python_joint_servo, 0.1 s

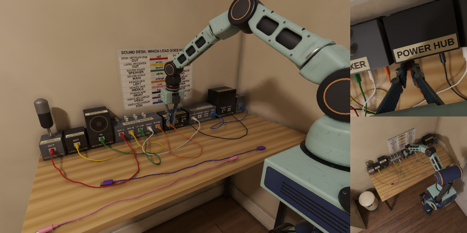R joints 1 55 21 75 -27 45 27, 673 124 57, 18 1 -98, 2 -100 0, 12. Torso joints 316. Base. Camera -137 512 437, 83 -43 -36, -46 -89 -2
arm.servo_j([0.018, 0.957, 0.373, 1.308, -0.475, 0.779, 0.474])
arm.gripper.move(0.012)
torso.move(0.316)
base.move(0.000, 0.000, 0.000)

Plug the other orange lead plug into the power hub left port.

arm.servo_j([0.020, 0.961, 0.375, 1.306, -0.473, 0.785, 0.471])
arm.gripper.move(0.000)
